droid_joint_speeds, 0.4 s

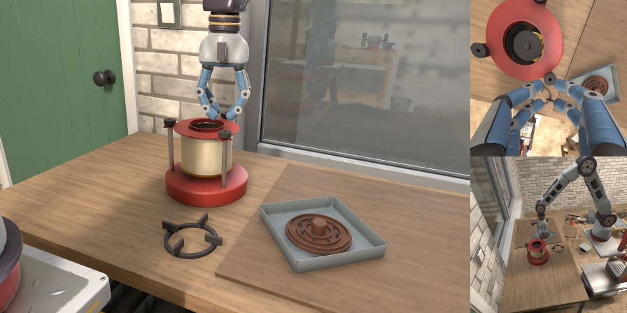R joints 7 26 111 0 42 65, 721 -67 226, 1 0 -100, 30 -95 1, 16, tips 19 -16 146, 18 16 147, -18 15 146, -18 -16 147. Torso joints 522. Camera 119 -330 402, 86 33 -39, 38 -93 4

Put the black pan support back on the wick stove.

[0.07, -0.32, 0.63, 0.01, -0.31, -0.76, 0.65, 0.000, -0.036, 0.000, 0.000, 0.035, 0.000, 0.000, 0.036, 0.000, 0.000, -0.035, 0.000, 0.000]
